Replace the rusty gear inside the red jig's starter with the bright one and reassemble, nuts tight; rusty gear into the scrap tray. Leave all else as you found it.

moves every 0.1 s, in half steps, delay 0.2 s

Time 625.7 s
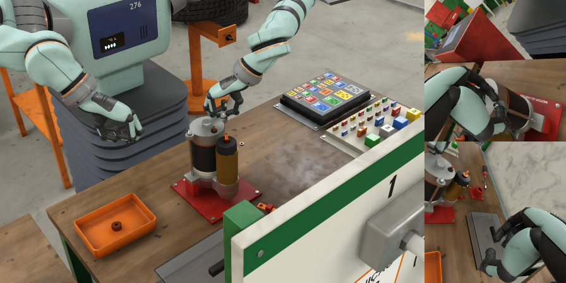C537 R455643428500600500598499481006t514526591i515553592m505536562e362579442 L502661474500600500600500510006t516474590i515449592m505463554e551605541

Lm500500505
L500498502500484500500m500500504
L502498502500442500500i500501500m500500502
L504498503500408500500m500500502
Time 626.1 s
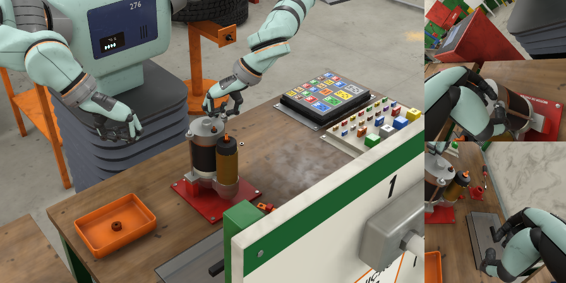C537 R455643428501600500598499481006t514526591i515553592m505536562e362579442 L502661474500600500599500514006t515474590i515447592m505464560e551604541

L503496505498398500500e500430543
L501496504498402500500
L498496502498416502500e460392498
L498494502500430502500e456410487
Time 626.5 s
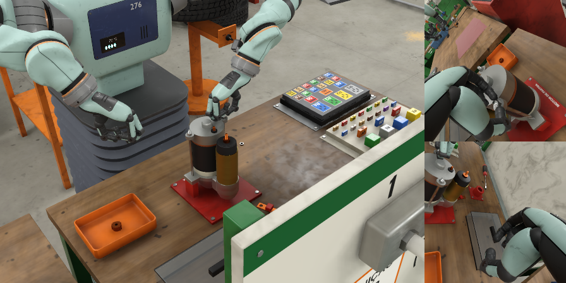C537 R455642428500600500598500481006t514526591i515553592m505536562e362579442 L503661474501600501565499576006t515474590i515447592m505464562e551590550

L497496504502432500500e481470490
L500500502500420500500
L504496501496408499500
L502494500496400499500
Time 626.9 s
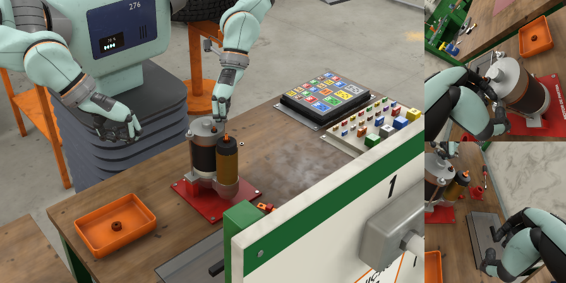C537 R455643428501600500598499481006t514526591i515553592m505536562e362579442 L503661475500600502515498599006t515474590i515447592m505464562e546580548

L498496500498396500500
L496496501500394500500
L496498501500394500500e403448422
L498498502500394498500
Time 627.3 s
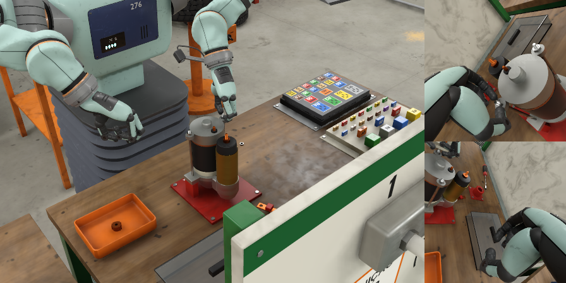C537 R455642428500600500598500481006t514526591i515553592m505536562e362579442 L503661474499600500442499582006t515474590i515447592m505464562e536575536

L500496502502392498500
L499496504502394498500e394476445
L501498506502398498500t500499500i501502500e382476455
L499498504500432500500t500496500i501505500e410484473
